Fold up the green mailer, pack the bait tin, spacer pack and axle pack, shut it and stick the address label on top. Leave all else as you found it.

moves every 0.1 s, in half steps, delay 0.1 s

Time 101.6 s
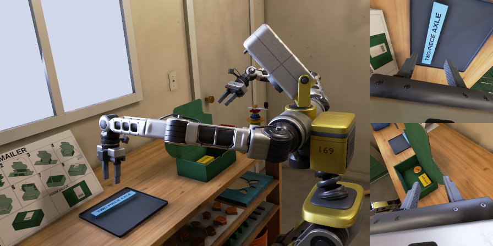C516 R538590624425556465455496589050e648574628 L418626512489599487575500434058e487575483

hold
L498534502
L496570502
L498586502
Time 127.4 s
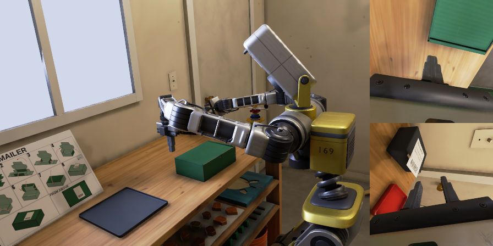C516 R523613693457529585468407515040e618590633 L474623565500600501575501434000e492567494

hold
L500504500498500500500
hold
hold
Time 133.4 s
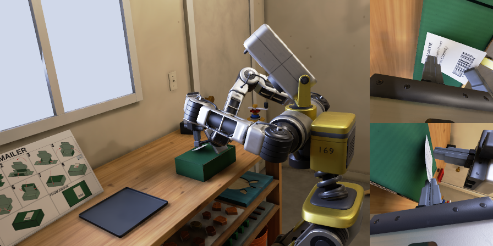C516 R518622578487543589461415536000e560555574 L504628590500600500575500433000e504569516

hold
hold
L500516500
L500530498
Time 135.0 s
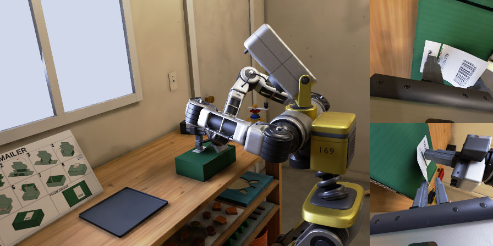C516 R519622578487545588461416537016e561554575 L505634590500600501574501433000e505572518

R553480521458496506500
R550470535450494505514 L498516500
R545460547444494507500 L500502498
R543452553441494509515 L502488496498500500514
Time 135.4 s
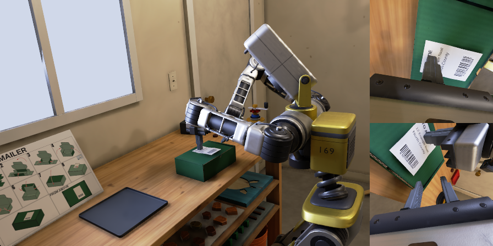C516 R530617583481570569462430560039e574546593 L505634590500600501574501433000e505572518

R543452559444494507500 L511482489e499478490
R549458563452494507519 L519482481
R554472575466496504500 L523494477
R559484587482498501518 L523506481
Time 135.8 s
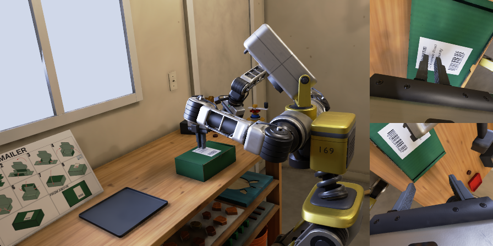C516 R540608596474589537462455581073e605548619 L508631587500600500574500433014e504569516

R565492594488500501500 L515516487
R565494596490500501519e617552523 L506524492
R565494596490500501500 L502524498
R559494587492500500500 L502514500
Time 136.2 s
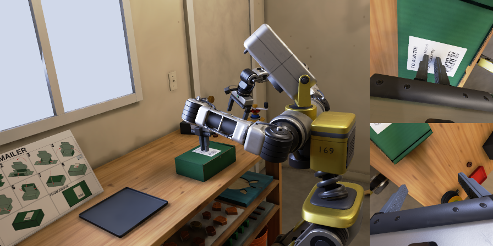C516 R553606615472592528462463585110e632559627 L510634585500600500574500433014e502568514

R539498556494500500500 L504502496
R513500521 L511488491
L532484472
L547490457
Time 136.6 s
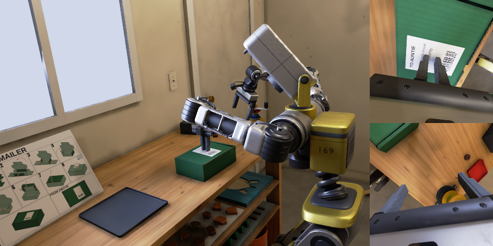C516 R560605625472593524462466586110e644567628 L512633583500600500574500433014e502568513

L540508464
L519520483
L504522496
L500516498
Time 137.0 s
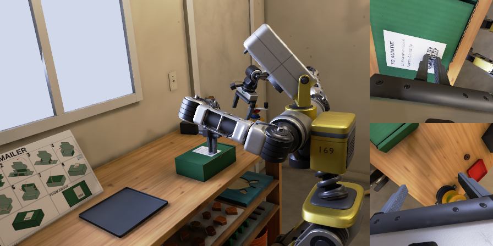C516 R560605625472593525462466586110e644567628 L519635577500600500574501433014e500565509

L500516498
hold
hold
L500492498
L498464494498504498500
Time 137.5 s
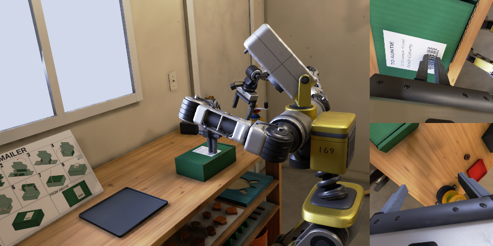C516 R560605624472593525462466586110e644567628 L519635577499600501574501433014e500565509

L489430479500526498500
L480414457500550500514
L470424436500564500500e478468431
L462442426500570500521e474478420
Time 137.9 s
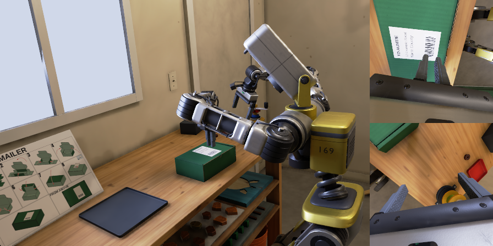C516 R560605625472593525462466586110e644567628 L517623573500600501561501421027e498561503

L455458415498572500500
L451468409498572500520
L447476405498574500500
L447476405500574500521
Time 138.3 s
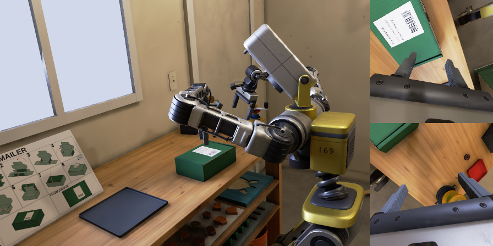C516 R560605625472593525462466586110e644567628 L508612555500600501513501401068e492559484

L447476405500574500500
L447476403498574500520e497516406
L447478405498574502500e503516410
L453478411498568502500e507518418
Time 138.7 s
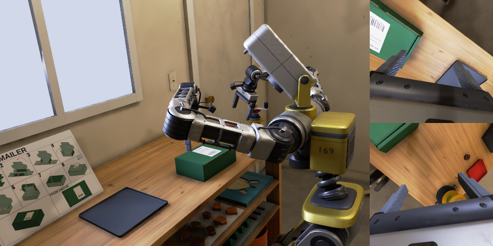C516 R560605625472593525462466586110e644567628 L496607535500600501460501408109e489563463

L469486444498542500500
L489494479498516500500
hold
hold
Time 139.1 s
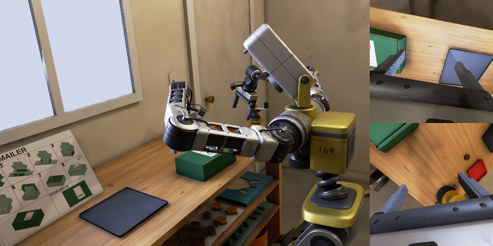C516 R560605624472593525462466586110e644567628 L490604522500600500433500426109e490565452

hold
hold
hold
hold
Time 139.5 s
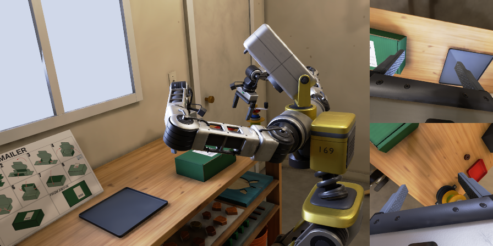C516 R560605625472593525462466586110e644567628 L490604522500600500433500426109e490565452

hold
hold
hold
hold
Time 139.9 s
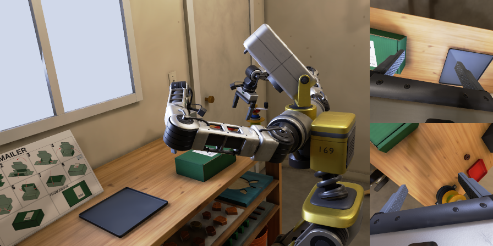C516 R560605625472593525462466586110e644567628 L490604522500600500433500426109e490565452

done
